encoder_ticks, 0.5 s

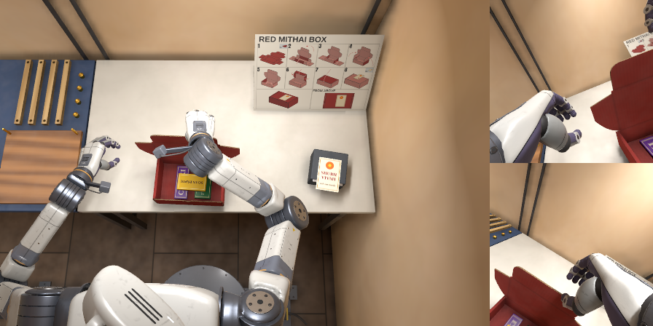R joints 47 16 -40 117 20 -100 50, 555 -33 1120, 16 18 -97, 98 6 17, 28, tips 15 26 124, 21 68 125, 4 69 125, -12 69 122, -28 72 109. L joints 4 45 -15 128 22 -55 50, 519 216 1005, 35 -31 -88, -94 -7 -34, 27, tips 15 -27 124, 21 -68 125, 4 -70 125, -13 -72 121, -28 -74 109. Torso joints 786. Base. Camera 134 -192 2188, 29 1 -96, 2 -100 0
2586,2228,1593,3384,2277,915,2617,28,15,26,124,21,68,125,4,69,125,-12,69,122,-28,72,109,2089,2559,1872,3501,2296,1426,2615,27,15,-27,124,21,-68,125,4,-70,125,-13,-72,121,-28,-74,109,786,0,0,2048

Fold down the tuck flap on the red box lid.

2570,2230,1584,3380,2261,922,2627,29,15,25,124,21,69,125,4,69,125,-12,70,122,-28,72,110,2089,2559,1871,3502,2296,1425,2615,34,15,-22,124,21,-71,125,4,-71,125,-13,-73,121,-28,-74,109,786,0,0,2048
